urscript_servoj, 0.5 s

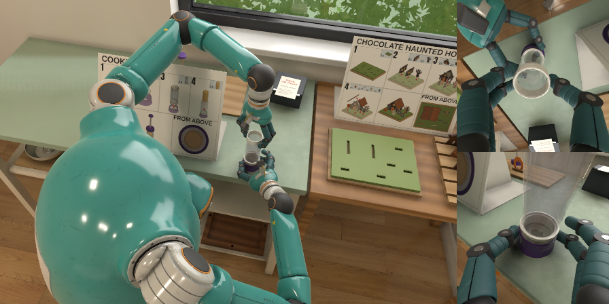R joints 49 33 -57 104 -101 27 -132, 402 128 26, 12 94 -33, 98 -7 16, 57, tips 0 -27 147, 12 54 146, -12 40 147. L joints 97 61 -73 115 -82 87 -166, 411 136 133, 0 -1 -100, -48 88 -1, 41, tips 0 29 145, 12 -29 146, -12 -29 146. Torso joints 468. Base. Camera 6 -465 954, 29 55 -78, 90 -44 3
servoj([0.8569, 0.5792, -0.9866, 1.8156, -1.7601, 0.4726, -2.3112]) # right
rq_move(139) # right
set_thumb([0.000, -0.027, 0.147]) # right
set_index([0.012, 0.054, 0.146]) # right
set_middle([-0.012, 0.040, 0.147]) # right
servoj([1.7002, 1.0672, -1.2818, 2.0115, -1.4388, 1.5164, -2.9027]) # left
rq_move(173) # left
set_thumb([0.000, 0.029, 0.145]) # left
set_index([0.012, -0.029, 0.146]) # left
set_middle([-0.012, -0.029, 0.146]) # left
set_torso([0.468])
set_base([0.000, 0.000, 0.0000])

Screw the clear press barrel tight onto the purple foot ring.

servoj([0.8576, 0.5792, -0.9869, 1.8159, -1.7588, 0.4724, -2.3135]) # right
rq_move(168) # right
set_thumb([0.000, -0.012, 0.143]) # right
set_middle([-0.012, 0.016, 0.143]) # right
servoj([1.6987, 1.0664, -1.2825, 2.0117, -1.4405, 1.5153, -2.8953]) # left
rq_move(163) # left
set_thumb([0.000, 0.032, 0.145]) # left
set_index([0.012, -0.032, 0.146]) # left
set_middle([-0.012, -0.032, 0.146]) # left
set_base([0.000, 0.000, 0.0001])
